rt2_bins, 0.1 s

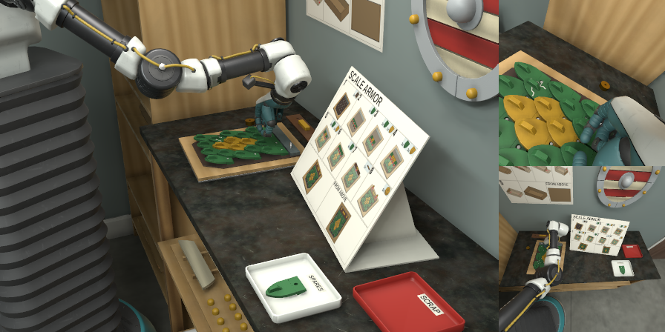R 438 -448 54, -16 9 -98, 48 88 0, 4, tips 17 32 106, 18 59 107, 6 43 75, -10 40 66, -21 39 59. Base. Camera -688 -1567 748, 62 65 -44, 71 -71 -4

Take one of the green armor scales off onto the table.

0 128 128 127 128 128 128 249 128 129 127 128 128 128 128 128 128 128 128 128 128 128 128 128 128 128
